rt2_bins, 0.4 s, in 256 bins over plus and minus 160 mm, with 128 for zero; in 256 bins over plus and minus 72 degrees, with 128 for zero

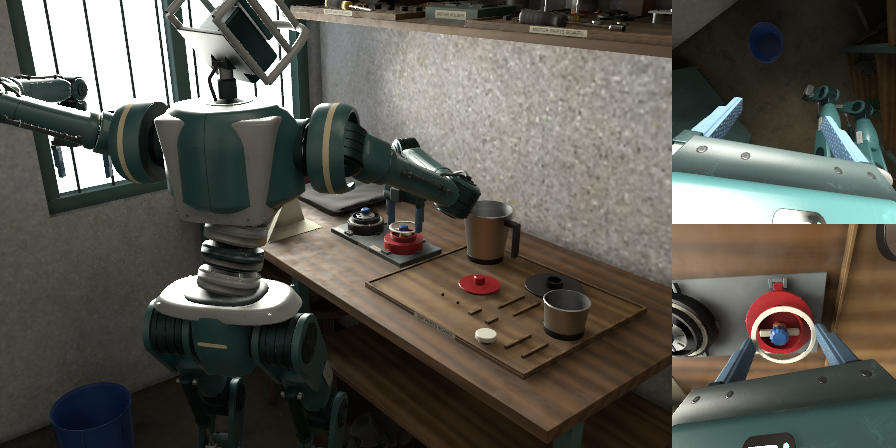R 475 -291 86, 0 0 -100, -50 -87 0, 83. L 196 476 285, -1 0 -100, 17 -99 0, 110. Base. Camera -1211 -536 779, 90 23 -38, 24 -97 -3

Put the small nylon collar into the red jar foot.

0 131 131 120 128 128 128 85 128 128 128 128 128 128 0 128 128 128
